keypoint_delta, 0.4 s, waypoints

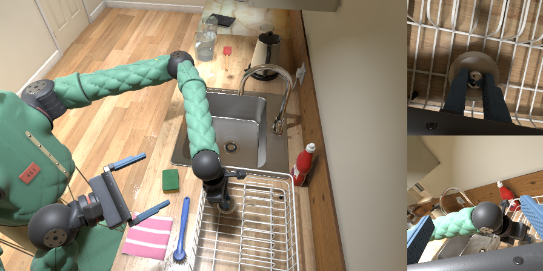R -121 526 320, 84 7 54, 48 38 -79, 110. L 70 843 429, 31 95 -6, -20 0 -98, 19. Camera 1130, -1 76 65, 100 1 0

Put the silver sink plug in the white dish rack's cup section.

R500500499500500501500500501 L500527500504500519496500482
